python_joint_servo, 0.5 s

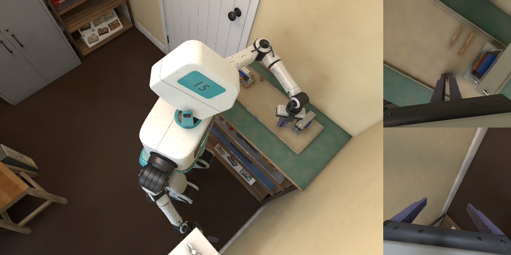R joints -10 0 24 52 -107 27 8, 344 -300 412, 62 14 -77, -78 11 -61, 128. L joints 81 66 -91 100 -96 81 142, 449 366 820, 0 0 -100, 96 30 0, 11. Torso joints 328. Base. Camera 257 -356 2038, -18 37 -91, 90 44 0
right.servo_j([-0.170, -0.005, 0.418, 0.908, -1.870, 0.467, 0.136])
right.gripper.move(0.128)
left.servo_j([1.406, 1.149, -1.593, 1.741, -1.671, 1.411, 2.472])
left.gripper.move(0.011)
torso.move(0.328)
base.move(0.000, 0.000, 0.000)

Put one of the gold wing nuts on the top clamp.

left.servo_j([1.456, 1.159, -1.558, 1.757, -1.634, 1.490, 2.476])
left.gripper.move(0.007)
